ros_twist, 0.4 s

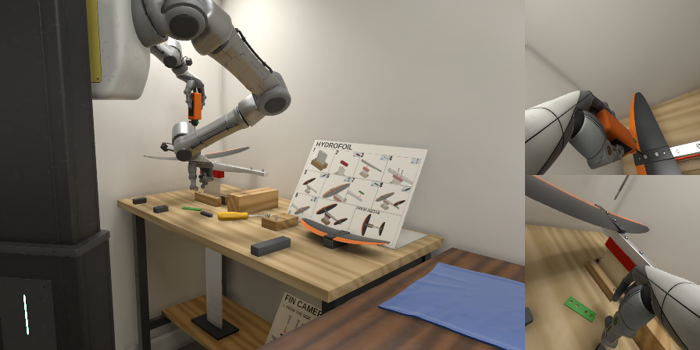R 588 -114 84, 2 0 -100, 96 -29 2, 17, tips 16 27 122, 17 74 124, 7 47 80, -11 43 71. L 805 -35 383, -2 0 -100, -91 42 2, 36, tips 14 -25 134, 26 -76 135, 7 -77 136, -12 -67 130. Base. Camera -829 -554 391, 97 14 -17, 15 -99 0

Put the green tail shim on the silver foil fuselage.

right_twist: {linear: {x: 0.021, y: 0.045, z: -0.054}, angular: {x: 0.00, y: 0.00, z: 0.00}}
right_gripper: {position: 0.016}
right_thumb: {thumb_x: 0.000, thumb_y: 0.000, thumb_z: 0.000}
right_index: {index_x: 0.000, index_y: 0.000, index_z: 0.000}
right_middle: {middle_x: 0.000, middle_y: 0.000, middle_z: 0.000}
right_ring: {ring_x: 0.000, ring_y: 0.000, ring_z: 0.000}
left_twist: {linear: {x: 0.000, y: 0.001, z: 0.001}, angular: {x: 0.00, y: 0.00, z: 0.00}}
left_gripper: {position: 0.021}
left_thumb: {thumb_x: 0.000, thumb_y: 0.000, thumb_z: 0.000}
left_index: {index_x: 0.000, index_y: 0.000, index_z: 0.000}
left_middle: {middle_x: 0.000, middle_y: 0.000, middle_z: 0.000}
left_ring: {ring_x: 0.000, ring_y: 0.000, ring_z: 0.000}
cmd_vel: {linear: {x: 0.000, y: 0.000}, angular: {z: 0.000}}
